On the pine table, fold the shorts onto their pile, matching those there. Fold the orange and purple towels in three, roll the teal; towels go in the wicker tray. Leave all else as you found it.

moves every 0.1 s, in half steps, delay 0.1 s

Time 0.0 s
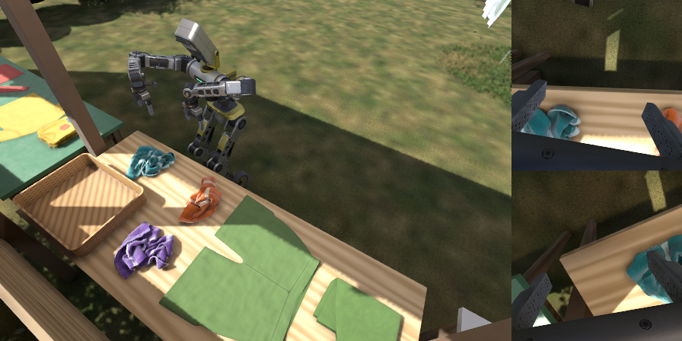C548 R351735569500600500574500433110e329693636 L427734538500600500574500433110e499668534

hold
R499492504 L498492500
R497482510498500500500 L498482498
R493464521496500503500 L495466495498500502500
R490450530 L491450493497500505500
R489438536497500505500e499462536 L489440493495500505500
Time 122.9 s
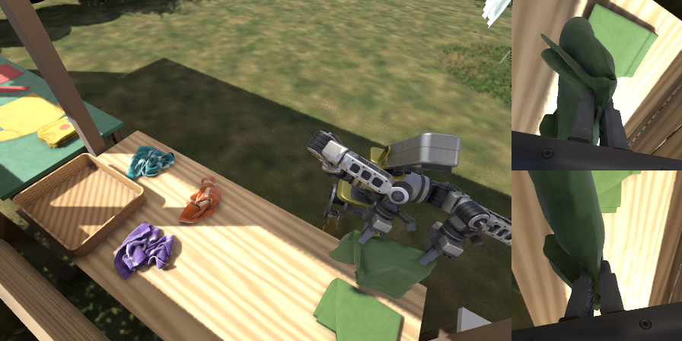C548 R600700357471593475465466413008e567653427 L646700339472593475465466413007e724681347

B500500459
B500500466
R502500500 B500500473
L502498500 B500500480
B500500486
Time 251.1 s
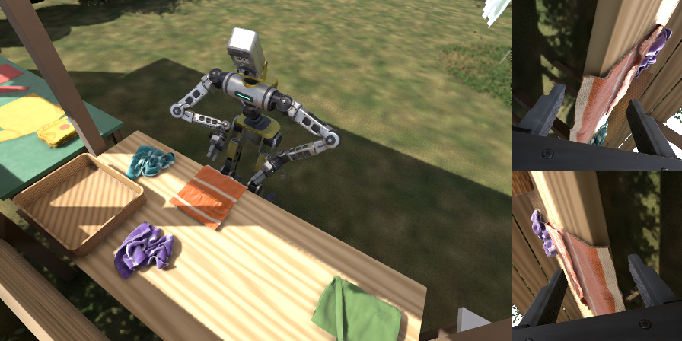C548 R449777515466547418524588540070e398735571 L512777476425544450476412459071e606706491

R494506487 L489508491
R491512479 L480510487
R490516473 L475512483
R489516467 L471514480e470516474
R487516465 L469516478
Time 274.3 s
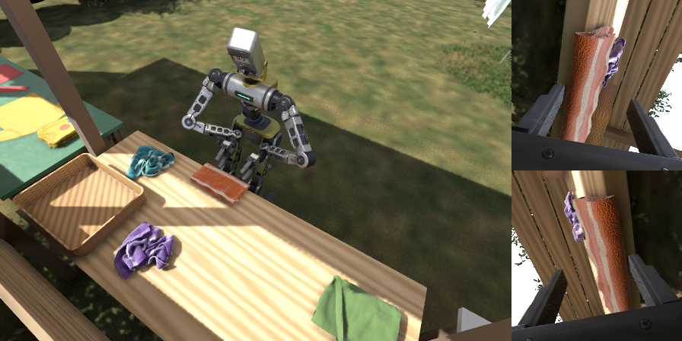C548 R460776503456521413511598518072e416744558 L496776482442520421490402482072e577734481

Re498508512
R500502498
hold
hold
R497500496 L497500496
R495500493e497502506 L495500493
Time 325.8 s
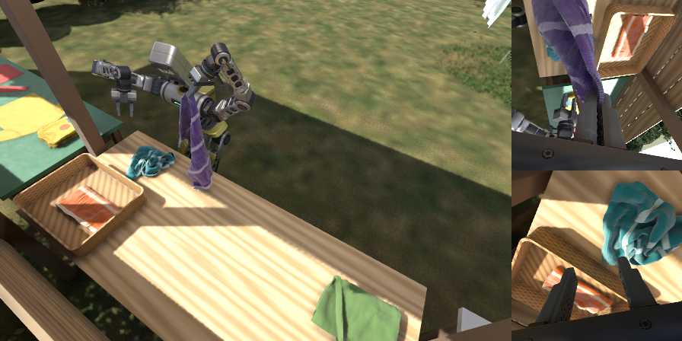C548 R341714528483595473593524528046e298684587 L441648479438578495453458423003e497667509

R502458500e502458500 L500458502e500460500
R500448500e502454500 L500448500e494452503
R498446500e502452500 L500446500e492448503
R500452500e502454500 L500452500e498454500
R500454500e500456500 L500454500e500456500
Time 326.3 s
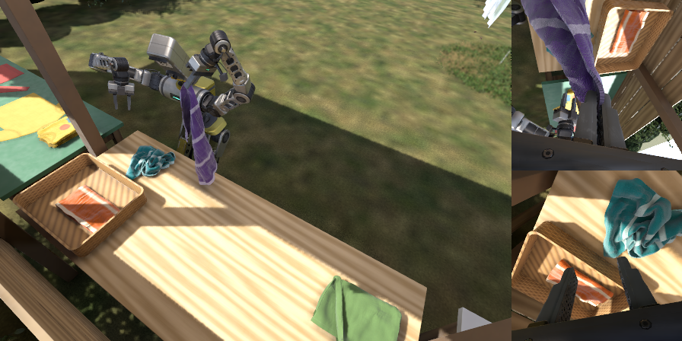C548 R341703528483595473593524528046e298674587 L441637479438578495453458423003e496657510

R500456500e500456500 L500456500e500456500
R500458500e500456500 L500458500e502458500
R500466500e498460500 L500464500e508464499
R500476500e496468501 L500476500e512474498
hold
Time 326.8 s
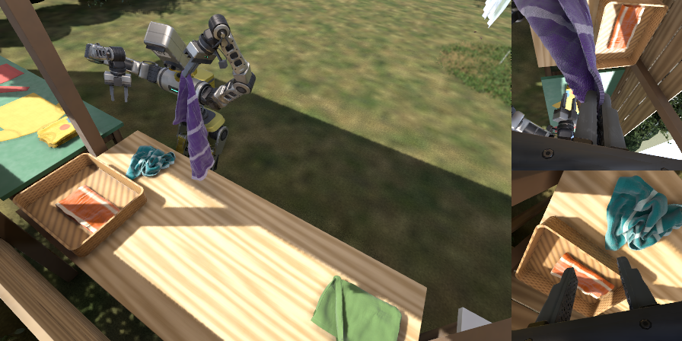C548 R341692528483595473593524528046e298662587 L441625479438578495453458423003e496645510

L500498500
hold
hold
hold
hold
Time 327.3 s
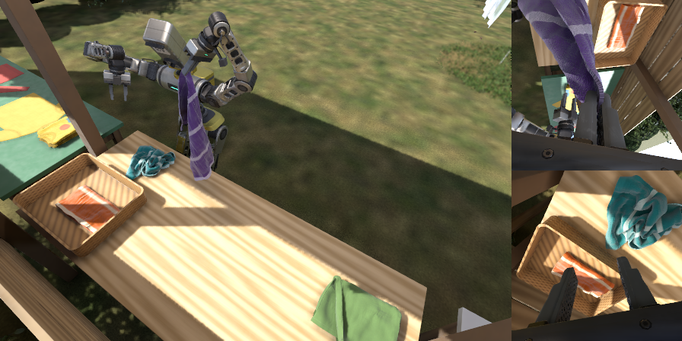C548 R341690528483595473593524528046e298661587 L441624479438578495453458423003e497644509

B500500498
B499500493
B497500485
B495500477
B494500470
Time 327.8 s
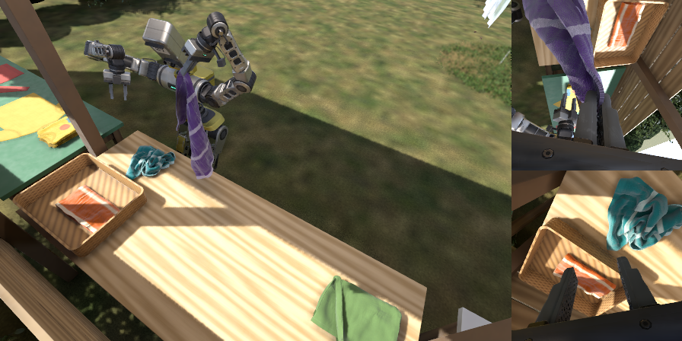C548 R340690530483595474593524526046e298660590 L439624479438578496451458424003e496644508

R498500502 B493500464
B492500457
L498498500 B491501450
B489501444
B488501439
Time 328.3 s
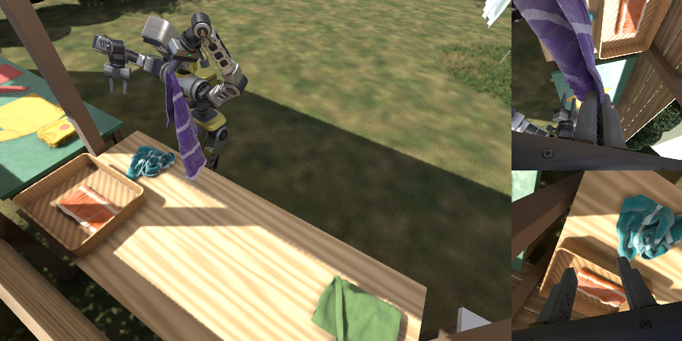C548 R334690545479595476596524512046e302661611 L425624480438578505441458432003e486644501

L500500502 B487500434
B487501429
B486501425
L500500500500502502500 B485501422
B485501419
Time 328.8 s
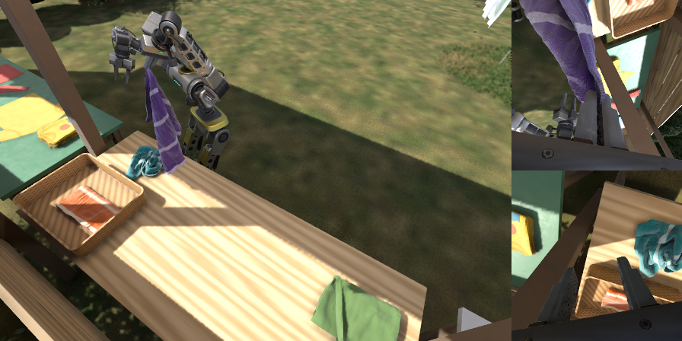C548 R330690572474595482596524488046e315661644 L402624487441578521425458449003e466644492

R500500502 B484501417
B484501416
B484501415
B484502414
B484502415
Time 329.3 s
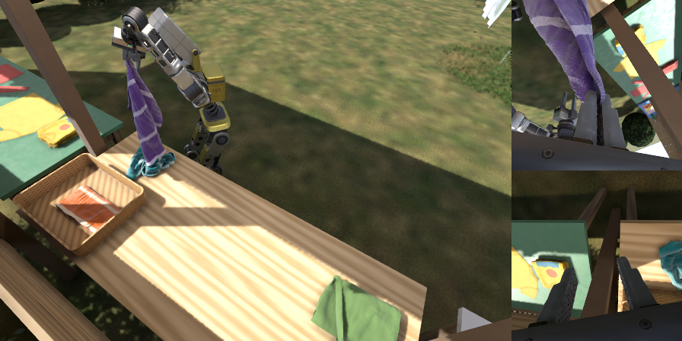C548 R336691610469595492587524456046e349661685 L375624506452578540413457477003e434644488

B484501417
B485501419
B485501421
B486501424
B486501428
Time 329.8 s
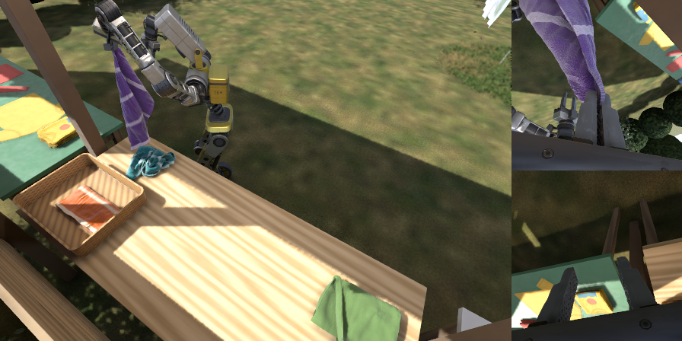C548 R349691637468595501571524434046e379661704 L358624526464578551410457502003e413644492

B487501432
B488501437
B489501442
B490500448
B492500455
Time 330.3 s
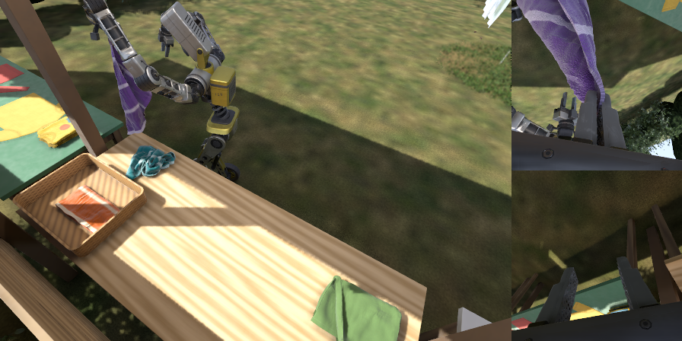C548 R369691659470595509551524418046e418661716 L348624550479578559413457526003e391644504

B493500461
R498500498 L500500498 B494500468
B495500475
L502498498 B497500483
B498500490
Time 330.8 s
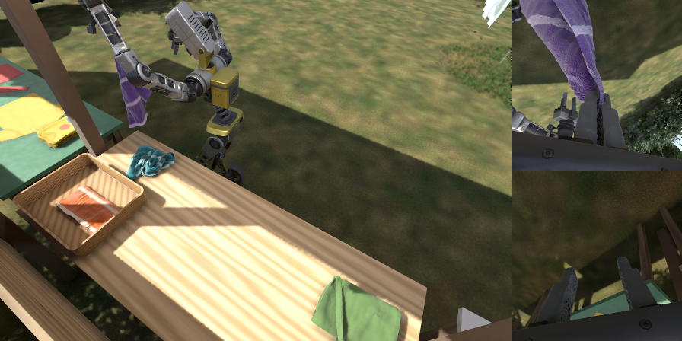C548 R380690667471595513541524412046e432661718 L346624561486578561417457536003e384644509

R498500498 L500500498 B497500497
B490500500
B478500500
B464500500
B453500500
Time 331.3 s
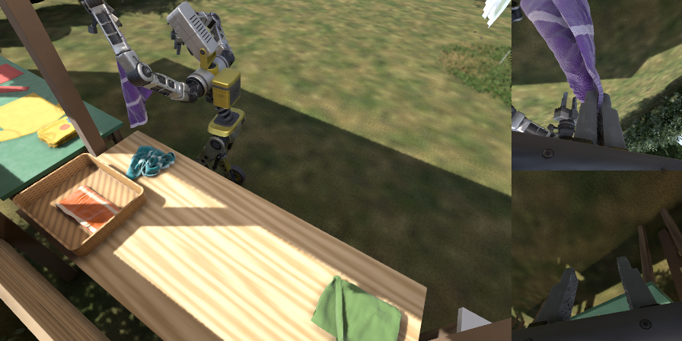C548 R384691666472595513540524412046e438661716 L349624561488578561418458537003e387644508

B445500500
B439500500
B436500500
B436500500
B440500499
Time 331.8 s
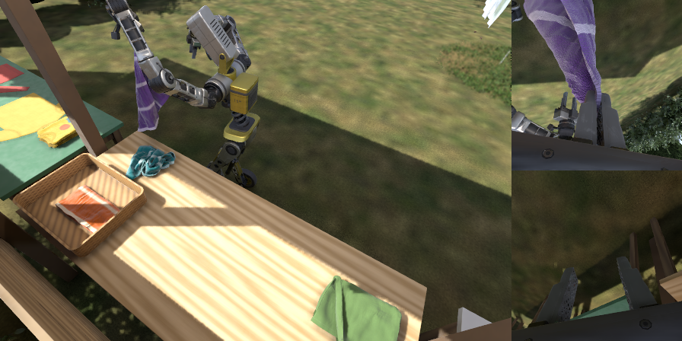C548 R415690653471595513540524412046e472661702 L381624548487578561418457537003e421644494

B446500499
L496500501498500500500 B455500500
B466500500
B478500500
hold
